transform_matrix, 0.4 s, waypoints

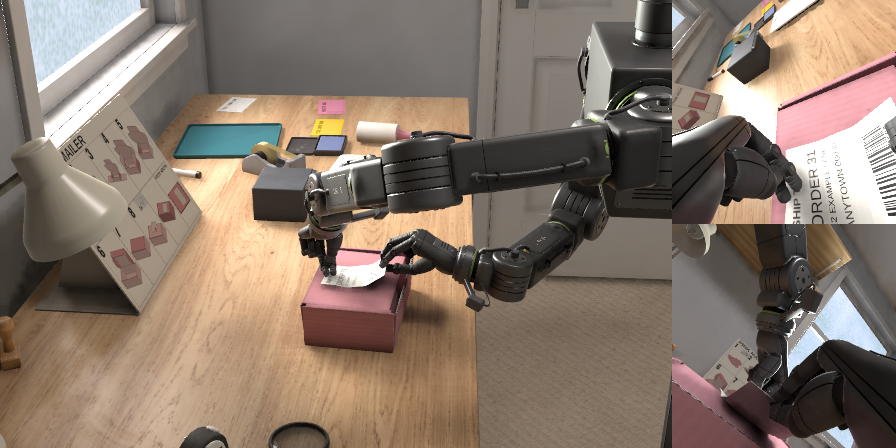R 440 -1 853, 88 -10 -47, 46 -6 88, 0, tips 11 34 103, 16 42 104, 5 43 104, -9 36 47, -18 35 43. L 537 -11 831, -2 6 -100, -42 91 6, 0, tips 12 -54 96, 17 -33 101, 4 -30 98, -8 -36 47, -19 -35 43. Base. Camera 306 1399 1590, 14 -89 -43, -99 -14 -2
right matrix: 0.117 0.465 0.878 0.440 0.993 -0.057 -0.102 -0.001 0.003 0.884 -0.468 0.853; gripper: 0.000; thumb: 0.011 0.034 0.103; index: 0.016 0.042 0.104; middle: 0.005 0.043 0.104; ring: -0.009 0.036 0.047; little: -0.018 0.035 0.043
left matrix: -0.908 -0.417 -0.023 0.537 -0.418 0.906 0.061 -0.011 -0.005 0.064 -0.998 0.831; gripper: 0.000; thumb: 0.012 -0.054 0.096; index: 0.017 -0.033 0.101; middle: 0.004 -0.030 0.098; ring: -0.008 -0.036 0.047; little: -0.019 -0.035 0.043
base: 0.000 0.000 0.000

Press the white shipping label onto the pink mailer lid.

right matrix: 0.118 0.465 0.877 0.440 0.993 -0.056 -0.103 -0.002 0.001 0.883 -0.469 0.852; thumb: 0.012 0.032 0.103; index: 0.018 0.042 0.104; middle: 0.006 0.043 0.105
left matrix: -0.909 -0.416 -0.025 0.536 -0.417 0.907 0.063 -0.010 -0.004 0.068 -0.998 0.826; thumb: 0.017 -0.066 0.087; index: 0.015 -0.025 0.097; middle: 0.004 -0.027 0.096; ring: -0.009 -0.037 0.047; little: -0.018 -0.035 0.043
